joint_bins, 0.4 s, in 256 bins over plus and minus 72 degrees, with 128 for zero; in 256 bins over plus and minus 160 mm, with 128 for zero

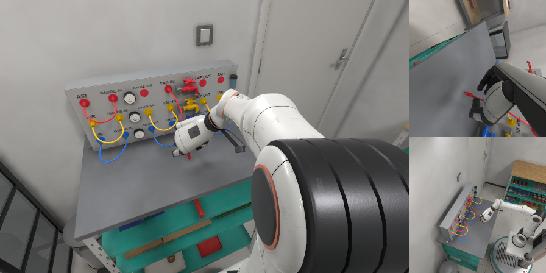R joints 22 -6 121 30 65 -164, 558 -56 70, 55 -17 -82, 7 99 -16, 11, tips 24 43 155, 25 90 156, 9 62 105, -14 57 94, -30 56 85. Torso joints 357. Base. Head -23 38. Camera 20 122 586, 72 -31 -62, -40 -92 0

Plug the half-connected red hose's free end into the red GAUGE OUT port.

128 129 128 128 128 127 20 128 128 128 128 128 128 128 128 128 128 128 128 128 128 128 128 128 128 128 128 128
